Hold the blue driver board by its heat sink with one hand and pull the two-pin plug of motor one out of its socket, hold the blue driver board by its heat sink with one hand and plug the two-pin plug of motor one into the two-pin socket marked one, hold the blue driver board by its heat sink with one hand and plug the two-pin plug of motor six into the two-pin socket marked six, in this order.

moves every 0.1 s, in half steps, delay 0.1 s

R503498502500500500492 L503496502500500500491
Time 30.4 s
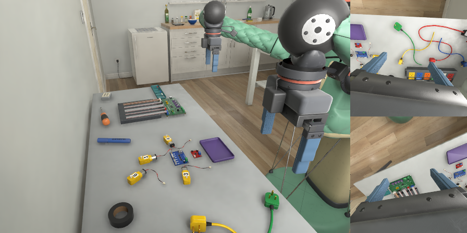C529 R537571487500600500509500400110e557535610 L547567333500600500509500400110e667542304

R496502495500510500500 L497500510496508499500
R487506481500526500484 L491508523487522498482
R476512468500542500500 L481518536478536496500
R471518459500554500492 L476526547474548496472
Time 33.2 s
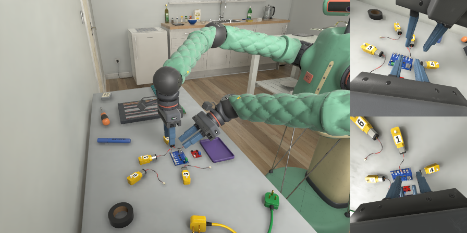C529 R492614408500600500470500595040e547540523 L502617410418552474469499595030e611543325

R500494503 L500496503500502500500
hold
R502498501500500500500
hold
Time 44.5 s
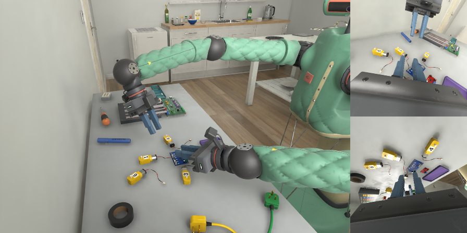C529 R480603410540588474553501585024e546554517 L499609388425528560563501578021e652560304

R501494506 L488502479481520479500e456452520
R504498505500500500500 L487500481478516476500e450444525
L487502478473512473500e446440530
L487506478464506464500e435426542
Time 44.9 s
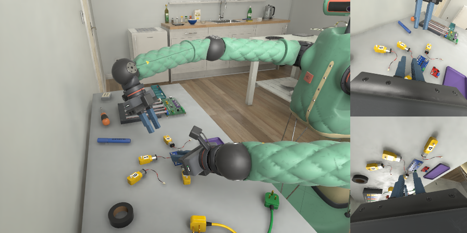C529 R480603410541587472556500583024e545555519 L497610383440547564573500568016e646550307

R503496502 L487506478456500458500e424414553
L487506481451496455500e412422562
L488506479448494452500e406442565
L487508481448494452500e400466566
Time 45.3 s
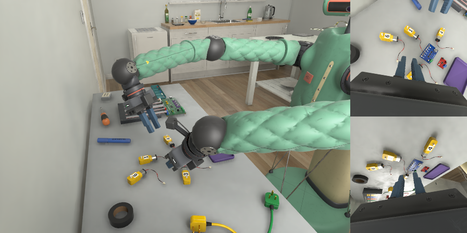C529 R480603410541587472556500583024e545555519 L493613377461581544573498569016e634532316

L487510481451494455500e394488566
L487512483453494459500e398504564
L491516486460496463500e402518560
L496532492470498473500e418534544
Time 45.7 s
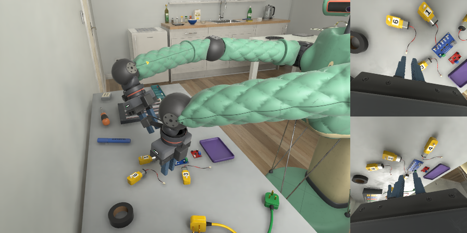C529 R480603410541587472556500583024e545555518 L490616372489599511569499573016e616526328

L500546497482498484500e441550524
L502546501e460558508
R504496501 L502536504497500498500e471562499
L503520502
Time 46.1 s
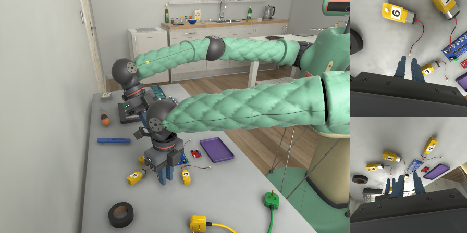C529 R480603410541587472556500583024e545555519 L489625371500600500568500573016e607533332

hold
R504496505
L502496504
hold
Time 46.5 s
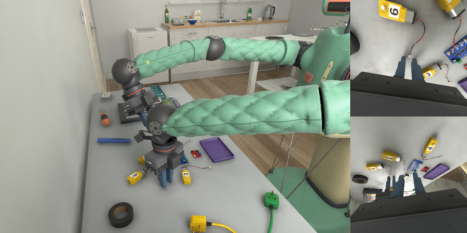C529 R480603410541587472556500583024e545554519 L490627371500600500568500573016e606537331

hold
L503500500500498500500
L504504501500496500500e483530503
L503506502500496500500e486538499
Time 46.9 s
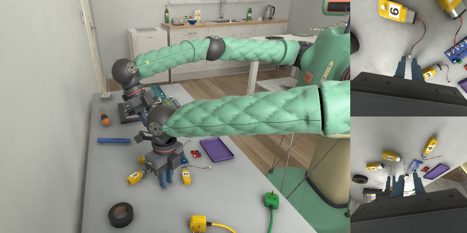C529 R480603410541587472556500583024e545555519 L490627371500600500567500574016e606537331

L502506501e484534501
Le484524505
hold
hold
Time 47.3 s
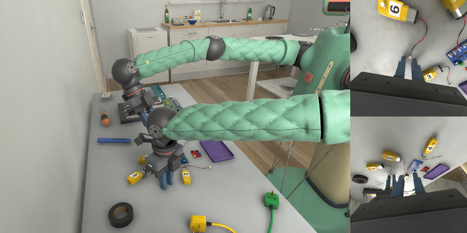C529 R480603410541587472556500583024e545554519 L490629371500600500566500575016e606542329

L502496504500500500494
hold
R503498502 L502496501500500500494
L502496501500500500495
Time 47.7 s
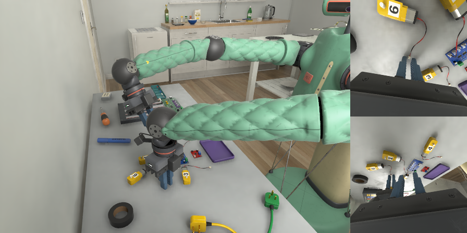C529 R480603410541587472556500583024e545555519 L490629371500600500566500575010e606542329

L502496501500500500497
L502496501500500500497
hold
hold
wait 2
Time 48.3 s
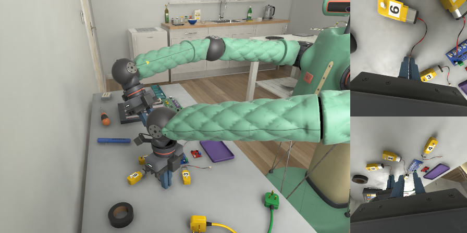C529 R480603410541587472556500583024e545555519 L490629371500600500566500575004e606542329

hold
L503496502
hold
L503494502
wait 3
L502480504
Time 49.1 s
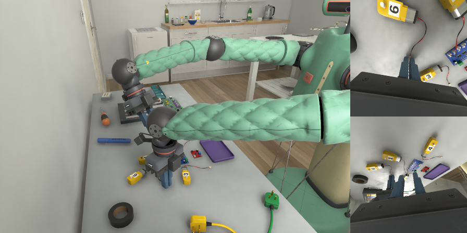C529 R480603410541587472556500583024e545555519 L490628371500600500566500575004e606542329

L502464504500500503500
L502458511509498511500
L500466520518496523500
L501476526525496533500
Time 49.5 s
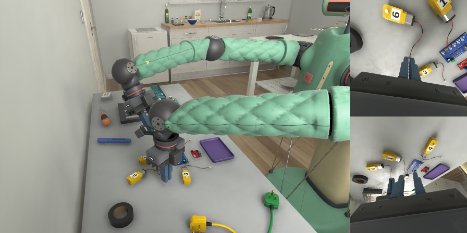C529 R480603410541587472556500583024e545555519 L490622373494600504565500576004e609541327

L499484532532494538500
L498490533533494539500e546540461
R503498500 L498492533532494541500
R510496480 L500492534532494541500
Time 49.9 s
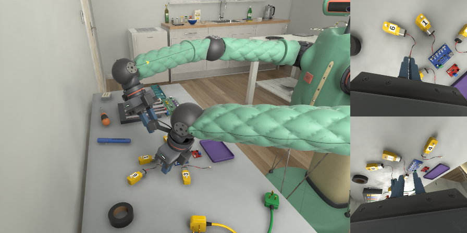C529 R480603410541587472556500583024e545555519 L489620379466591524562502579004e621547318

R520496453 L500492534534494542500
R528496428 L498492533534496542500
R529502422 L499492532534496542500
R528524441 L500492530529494538500
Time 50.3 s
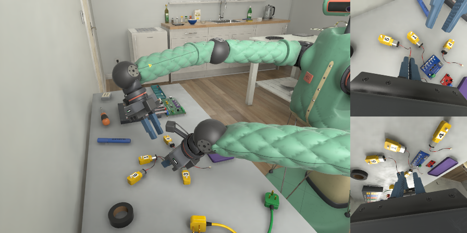C529 R483603398542587472556500583024e548556508 L488618386441569542558501581004e633556310

R522544467 L502492528524496532500
R514544491 L500494520514498518500
R512534497 L500496510
R509518501
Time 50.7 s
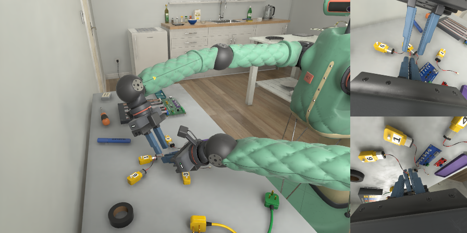C529 R487612391542587472556500583024e551561501 L487618390428550548556500583004e638562308

hold
R505496504
R505496504
R505498504500500500490 L502496504
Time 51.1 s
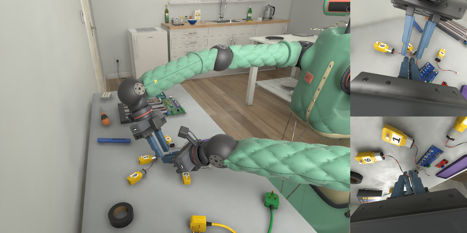C529 R487613390541587472556500583024e551562501 L488618390428550548556500583004e638563308

R504500501
R507500498
R508500499
R508502503
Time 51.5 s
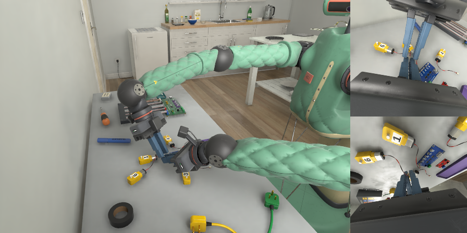C529 R488614390542587472556500583014e551562500 L488618390428550549556500583004e638563308

hold
hold
hold
R505496504500500500495
hold
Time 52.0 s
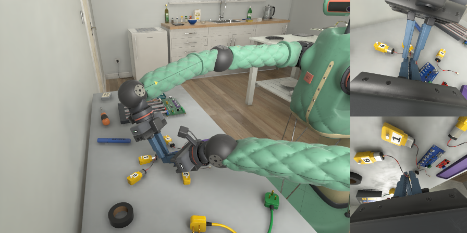C529 R488614390542587472556500583014e551563500 L488618390428550548556500583004e638563308

hold
R505498504500500500497
hold
hold
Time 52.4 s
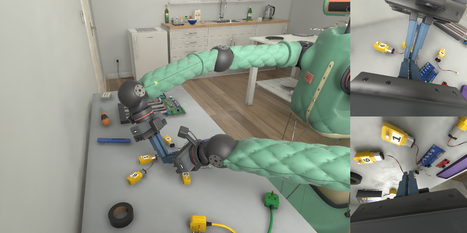C529 R488614390542587472556500583005e551563500 L488618390428550548556500583004e638563308

hold
hold
L504496505500500500512
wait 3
L502496504
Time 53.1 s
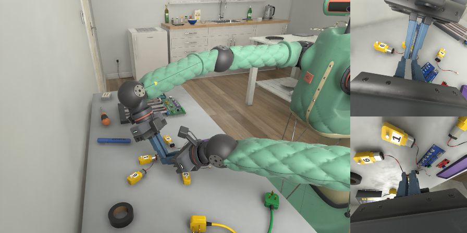C529 R488614389542587473555500583005e551563499 L488618390428550548556500583016e638563308

hold
L510494500499498502500
L525492493499496502500
L533492492500492500500e516492495
L532492504500486500500e508486499
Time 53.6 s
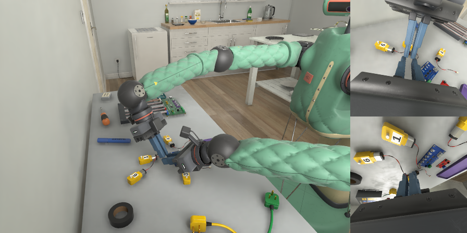C529 R488614389542587472555500583005e551563499 L490617389427550547555500584016e640563307

L527492514498482499500e504504498
L523494517500480497506e504528495
R505498506501494506500 L523494519501474498500e496532499
R509500511502484511500 L527492527500466500500
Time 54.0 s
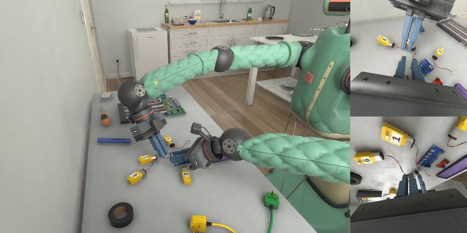C529 R488614390542587472556500583005e551563499 L495616390423551538544500590016e644563305

R511500515501476516500 L527492534500462500500
R513500517503470520500 L521494543500458500500
R514502518503466522500 L515498551498452499500
R515504521503464522500 L513502554498450499500e408508537
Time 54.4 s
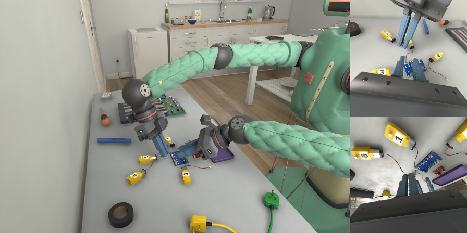C529 R489615392536591480541504591005e550560502 L500616397415551515518500598022e641569306

R515504521503462522500 L511504555500450500500e397504549
R516502519505462524500e505486496 L506508549500454500500
R516504519505462524500e503478500 L500514540498462499500e409512553
R513496519504464525500 L492516521498478499500e438516537
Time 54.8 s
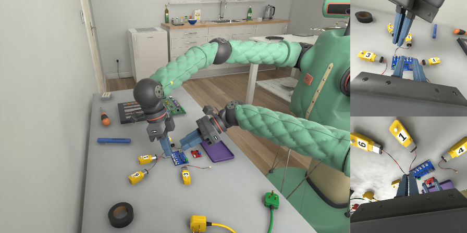C529 R492617395524597491513506599005e549554507 L502618407416551485482499598022e621570315

R516508519504464525500 L489528509
R515506521503464522500 L490514500
R512510528505466521500 L497506500500500500500
R506514536502476514500
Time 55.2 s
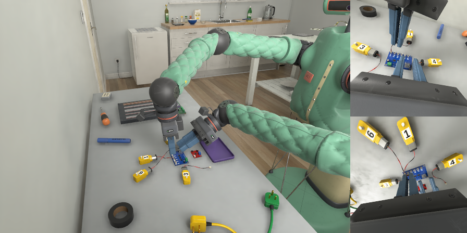C529 R495619399507600498484503599005e548546513 L500622410418552476472500596022e613572319

R502516541501488508500
R500516537 L500496503
R500512527500498500500
R499506514
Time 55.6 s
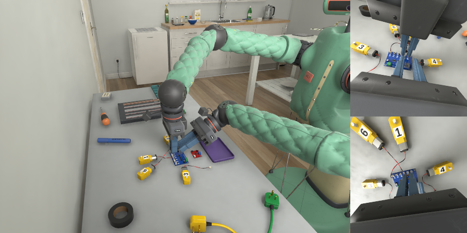C529 R495622407500600500473500596005e546543521 L500622410418552476472500596022e613572320

hold
hold
hold
hold
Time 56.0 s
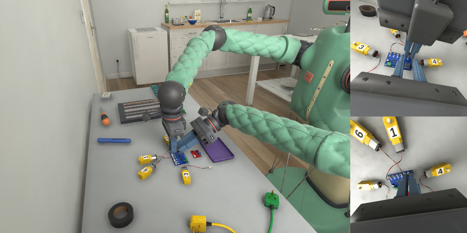C529 R494624408500600500472500596005e546544523 L500622410418552476472500596022e613572320

hold
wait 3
L499506502
L498514503
R502498504 L499514502
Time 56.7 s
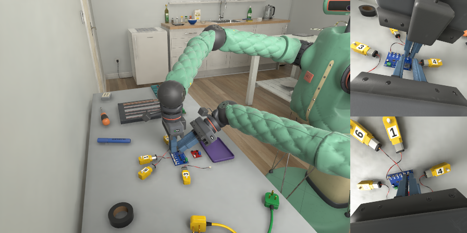C529 R494624408500600500472500596005e546544523 L499623410418552476472500596022e613573320

R503500502 L499510502
hold
R502498501
L502496501500500500494
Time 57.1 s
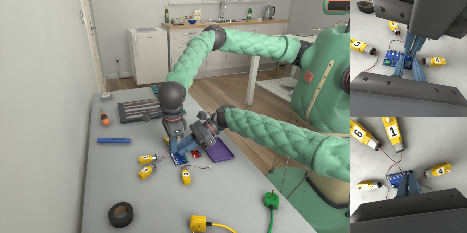C529 R495624408500600500472500596005e546544523 L499626410418552476472500596022e612574320

hold
hold
L502498501499500502494
hold
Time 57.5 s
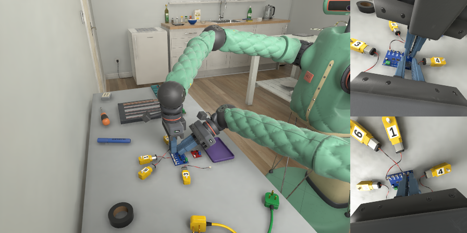C529 R494624408500600500472500596005e546544523 L499626410418552476472500596016e612574320

L503496502500500500495
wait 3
L500496503
hold
L502498501
L502500501
hold
hold
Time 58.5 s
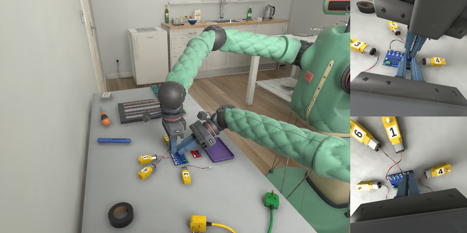C529 R495624408500600500472500596005e546544523 L499626410417551476472500596013e613574320

R500502503500500500490
R500504503
hold
R503502502
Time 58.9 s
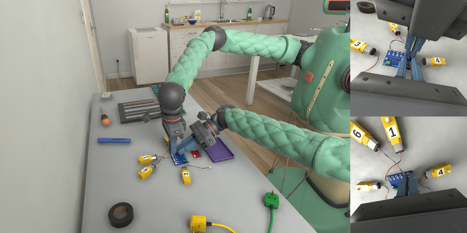C529 R494625409500600500472500596005e546544523 L499626410417551476472500596013e613574320

R503504502
hold
R503506502
R503508502
R503508502
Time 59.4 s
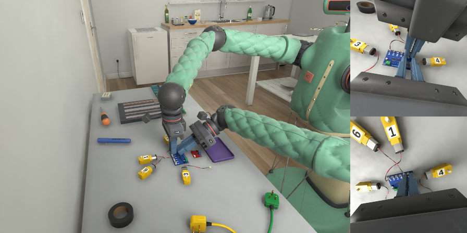C529 R494625409500600500472500596005e546545523 L499626410417551476472500596013e612574320

R502510501
R502512501
hold
R502508504
